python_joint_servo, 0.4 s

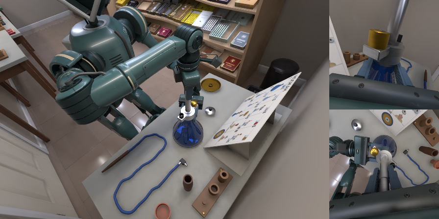R joints 114 32 -98 93 -70 94 30, 465 -128 307, 0 0 -100, 50 -87 0, 21. L joints 34 14 -51 86 -66 36 -77, 465 -132 160, 11 -99 0, -99 -11 0, 46. Torso joints 326. Base. Camera 575 -519 722, -31 55 -77, 93 36 -11
right.servo_j([1.988, 0.565, -1.712, 1.630, -1.217, 1.639, 0.526])
right.gripper.move(0.021)
left.servo_j([0.602, 0.247, -0.897, 1.492, -1.146, 0.634, -1.345])
left.gripper.move(0.046)
torso.move(0.326)
base.move(0.000, 0.000, 0.000)

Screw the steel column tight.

right.servo_j([2.056, 0.554, -1.809, 1.630, -1.161, 1.578, 1.376])
right.gripper.move(0.000)
left.servo_j([0.602, 0.248, -0.900, 1.491, -1.153, 0.630, -1.347])
left.gripper.move(0.036)
torso.move(0.327)
